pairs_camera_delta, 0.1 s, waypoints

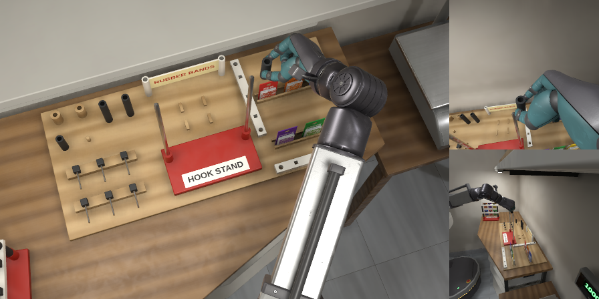R 82 -155 1079, -64 21 74, 12 -92 37, 0, tips 15 34 122, 16 63 122, 7 33 79, -8 30 71, -18 31 63. Camera 1324, 1 -37 -93

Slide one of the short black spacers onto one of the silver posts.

position x=+1 y=-1 z=-1 rotation rx=+0.5 ry=+0.2 rz=+0.1 grip=+1 thumb thumb_x=+2 thumb_y=+13 thumb_z=-5 index index_x=+2 index_y=-13 index_z=-3 middle middle_x=+0 middle_y=-1 middle_z=-4 ring ring_x=+0 ring_y=-1 ring_z=-4 little little_x=+1 little_y=+0 little_z=-2
